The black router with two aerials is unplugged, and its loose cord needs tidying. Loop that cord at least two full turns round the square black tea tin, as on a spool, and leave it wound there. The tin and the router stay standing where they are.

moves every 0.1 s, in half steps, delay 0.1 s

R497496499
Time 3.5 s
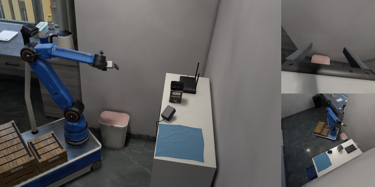C536 R455804745519565574598487486128

R499496498
R502496496
R504496495
hold
R499496498
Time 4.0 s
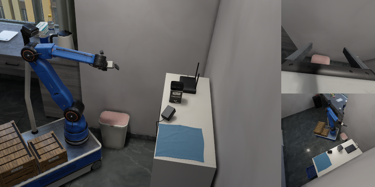C536 R456804744519565574598487486128

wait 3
R497496499
R497494499
R497494499
R497494499
hold
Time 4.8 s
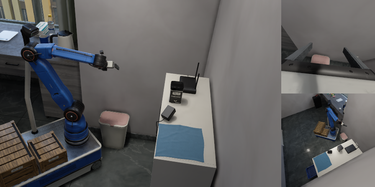C536 R455804744519565574598487486128

R497496499
hold
R500496500500500500474
R506494499
R515490498
R528484497
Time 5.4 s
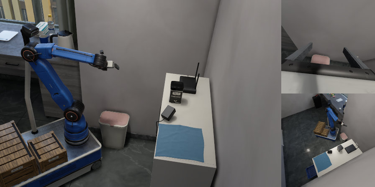C536 R456803744519565574598487486107

R543478491500502500500
R559472474500506500500
R567466456501508502500
R572464432503512501500
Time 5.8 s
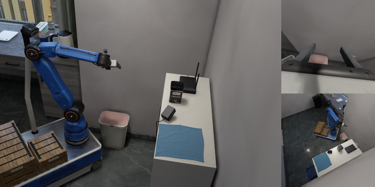C536 R464800742520565573598487485102

R569462413503514501500
R563460393503518501500
R558460382503520501500
R554460375503520501500
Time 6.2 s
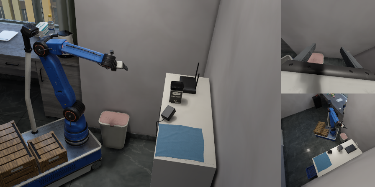C536 R480792722527564572596489474102

R550458373503520501500
R545458371503518501500
R541458372504518500500
R539458370504518500500
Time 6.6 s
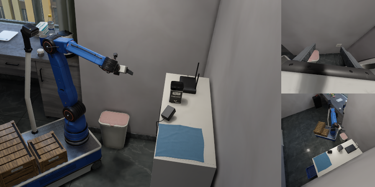C536 R490784697535563570592491462102

R538456371506518499500
R538456371506518499500
R538456371506518499500
R539456370506518499500
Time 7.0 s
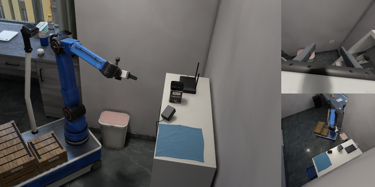C536 R497777674543560568587492451102

R539458370508516498500
R542458371507516496500
R543458372507516496500
R545458371507516496500
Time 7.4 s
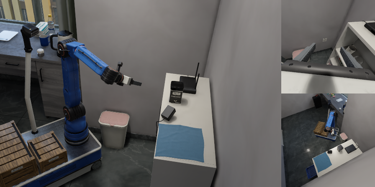C536 R507768644552556565580494441102

R547462370507518496500
R548464369507518496500
R548464372506518494500
R548466369506518494500
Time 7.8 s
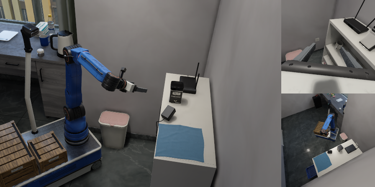C536 R515762621559553561574496433102

R549466371506518494500
R550470368507518496500
R550472368506518494500
R549474367506520494500
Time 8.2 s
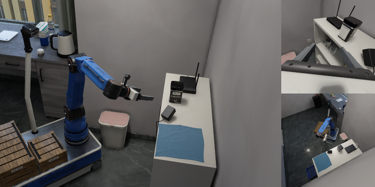C536 R526756591568549555564498424102

R549476367506522494500
R547478370506522494500
R543482375508520493500
R534484392507518491500
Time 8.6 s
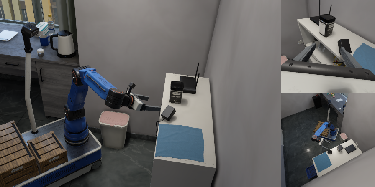C536 R536752565576545547553499415102

R528488414505514492500
R518488443503510494500
R510494462502508496500
R504494484
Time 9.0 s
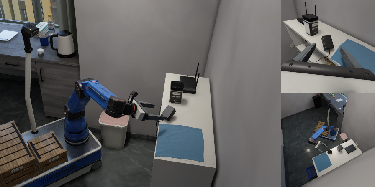C536 R541751550580542542547500412102

hold
hold
hold
R497496499
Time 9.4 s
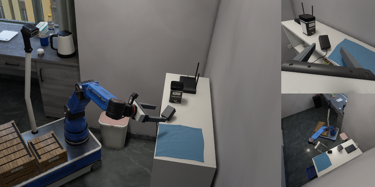C536 R542751547582541541545500411102

hold
R501498506500496500500
R511502514502492499500
R525514527502484496500
R539524539503474494500
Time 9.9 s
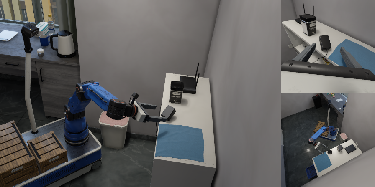C536 R543752548581541543547500412102

R547530549503470494500
R548530550504472495500
R540524548502476496500
R536520541502480499500
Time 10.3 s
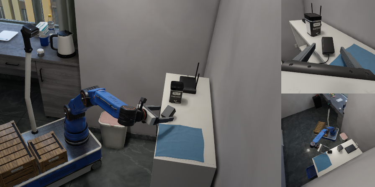C536 R553759558572536559564500423102

R524514530502486499500
R515508521502492499500
R504502511
R501498506500498500500
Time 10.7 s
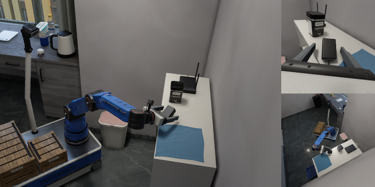C536 R558762563567536565570500428102

hold
R498496501500500500460
R496496500499500498460
R496496500499500498460
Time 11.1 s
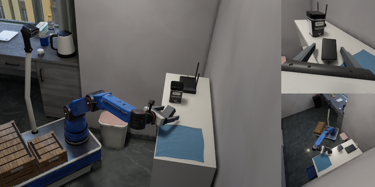C536 R559762564566536566570500429102

R497496499500500500460
R498494501500500500460
R498496501500500500460
R497496502500500500460
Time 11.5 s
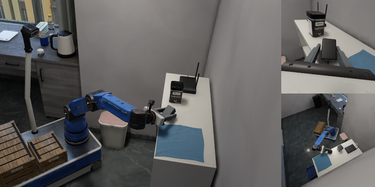C536 R559762564566536566570500429057

R496496500500500500490
R496496500500500500490
R496496500500500500490
hold
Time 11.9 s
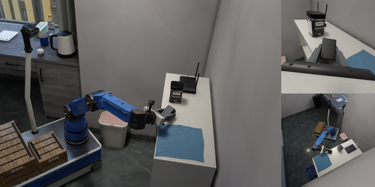C536 R559762564566536566570500429049

hold
R498496501
hold
hold
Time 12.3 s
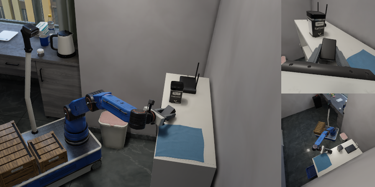C536 R559762564566536566570500429049

hold
hold
hold
R497494502
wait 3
R489488502499502498500
R483478503499506498500
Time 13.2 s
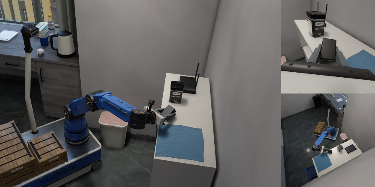C536 R559762564566536566570500429049

R474460506500514500500
R468448512500520500500
R461440521499526503500
R459442529496532505500
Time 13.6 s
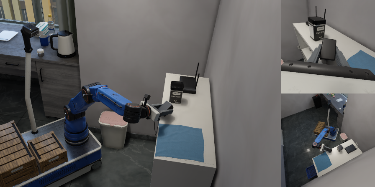C536 R554755566573535559563500422049

R458450539495538508500
R458456548495540508500
R462460557496540509500
R467462566494540510500
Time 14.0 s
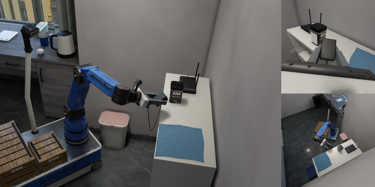C536 R546745576584540536539501408049

R473462581495536512500
R482464596495530512500
R493468611496524514500
R499470621498520513500
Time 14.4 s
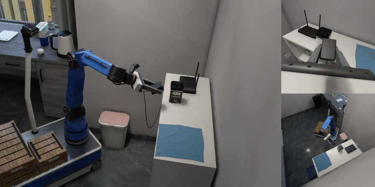C536 R543739594587547516518501402049

R502472626497518511500
R505472627497516511500
R508474628496512509500
R512480627497508506500
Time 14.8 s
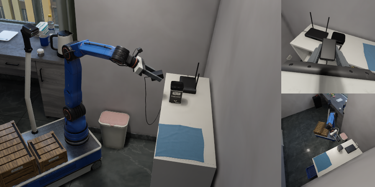C536 R544735616584554506507500400049

R518484629495504503500
R521488629494500501500
R523490630494496501500
R526492631494494501500
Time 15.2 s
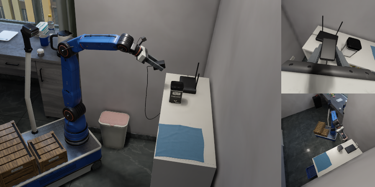C536 R549733645583556501504495400049

R532490630496490500500
R537488629496486498500
R545486627499482498500
R547486628499480498500
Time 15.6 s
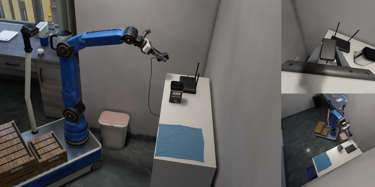C536 R557731671583556505512491401049

R557484617501480497500
R566480605502480496500
R583478579502484496500
R600474552501488495500
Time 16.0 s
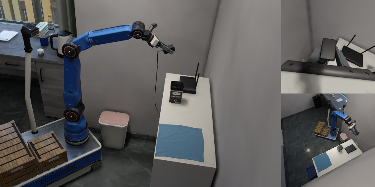C536 R570728692582555515523491403049

R615468525501492495500
R623468504503496494500
R617470487502500492500
R603474479502502492500
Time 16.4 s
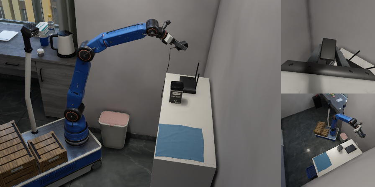C536 R591724695583554518526491404049

R576478479
R553486483501502495500
R526488489
hold
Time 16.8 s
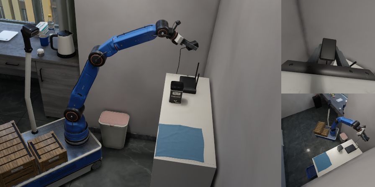C536 R607721692585551517525491403049

hold
hold
hold
hold
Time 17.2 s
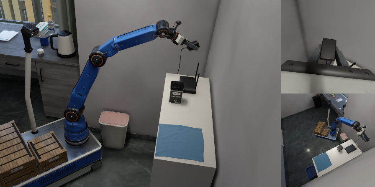C536 R607721691585550517524491403049

hold
hold
hold
hold
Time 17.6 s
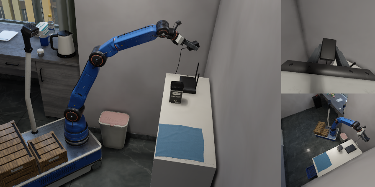C536 R607721691585550517524491403049

hold
hold
hold
hold
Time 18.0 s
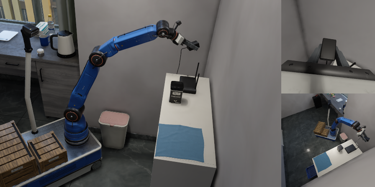C536 R607721691585550517524491403049

hold
hold
hold
hold
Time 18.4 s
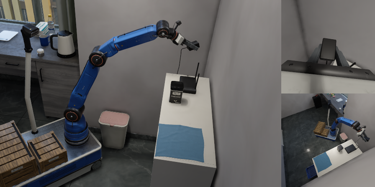C536 R607721691585550517524491403049

hold
hold
hold
hold
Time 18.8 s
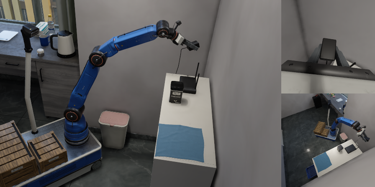C536 R607721691585550517524491403049

hold
hold
hold
hold
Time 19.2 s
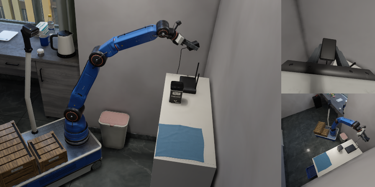C536 R607721691585550517524491403049

hold
hold
hold
hold
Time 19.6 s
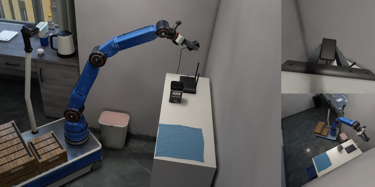C536 R607721691585550517524491403049

hold
hold
hold
hold
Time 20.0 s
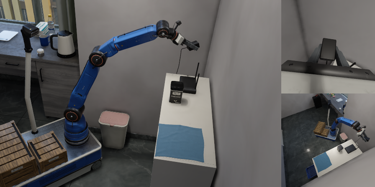C536 R607721691585550517524491403049

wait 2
R504492486499502498500
R511488468501504497500
R518486436500508496500
R521484406500512493500
R519484378500516493500
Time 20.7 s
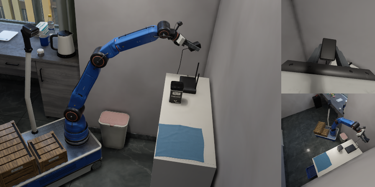C536 R610720682586549514521491403049

R510484359500518493500
R498484350499520491500
R489486347499520491500
R480486347499520491500
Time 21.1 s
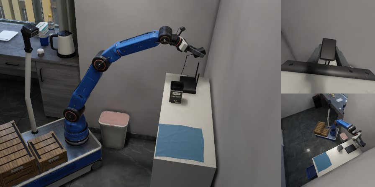C536 R612718658589545505510491401049

R479492345499520491500
R482498348498520492500
R489508351499520494500
R498524355499518494500
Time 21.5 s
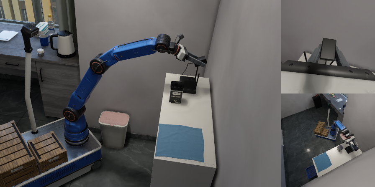C536 R609718623592539492495490401049

R505536358499516494500
R503540359499516494500
R501542360499516494500
R490532357499518494500
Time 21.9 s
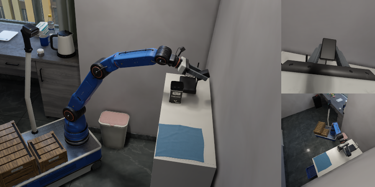C536 R610725598592536483486490402049

R478524355497518495500
R461518356497518495500
R449520358498518497500
R435526366501518502500
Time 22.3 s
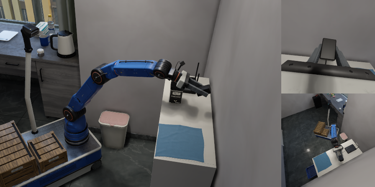C536 R605732565590532471473490404049

R425532372503518505500
R412538382504518511500
R405544389506516515500
R393538398506516515500
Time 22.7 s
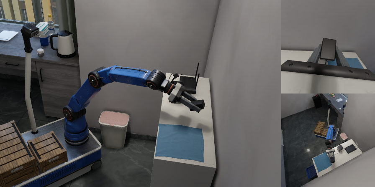C536 R593739543585536462463490407049

R385530403505518513500
R377516410505518509500
R372508413503518505500
R368502413502518503500
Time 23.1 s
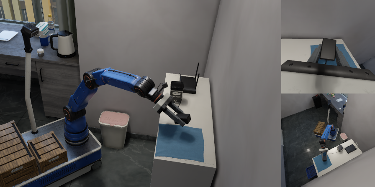C536 R571746523577544455454491412049

R369502415500520504500
R368500418502520503500
R366498421501518502500
R361498426501518502500
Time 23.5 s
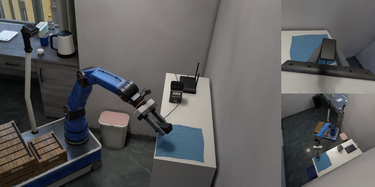C536 R542747503569547445442491419049

R359496430499520503500
R358494433501520502500
R356496434501520502500
R357496435500518500500
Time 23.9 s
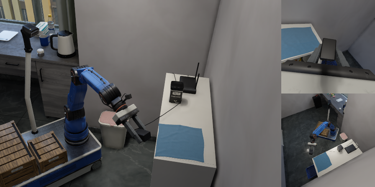C536 R514747489562547437433491427049

R357494438498520501500
R357494435500520500500
R360496436501520502500
R367498436501518502500
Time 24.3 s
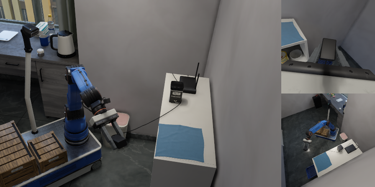C536 R486747476553547430424491436049

R377496440498516501500
R388494443497514499500
R399494446499514498500
R413494451500512500500
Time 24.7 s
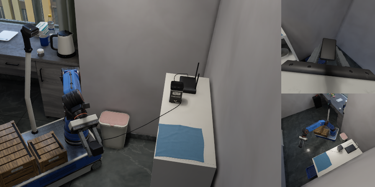C536 R464747466547547425418490443049

R429498458500510500500
R449496469498508501500
R466496481
hold
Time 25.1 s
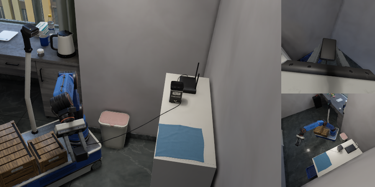C536 R449747456541547422414490449049

hold
R498494501
hold
hold
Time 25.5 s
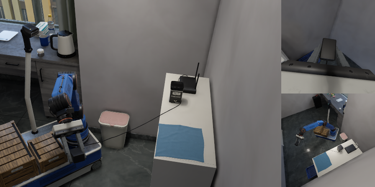C536 R448747456540547422414490450049

hold
hold
R504494514
R514492531500498500500
R528486560500494500500
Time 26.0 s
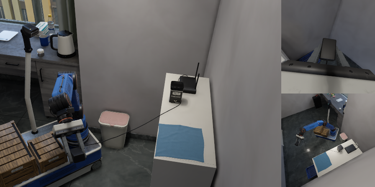C536 R450746458541547422414490449049

R539486582503492501500
R551480607504488502500
R559478621505486501500
R562478626505486501500
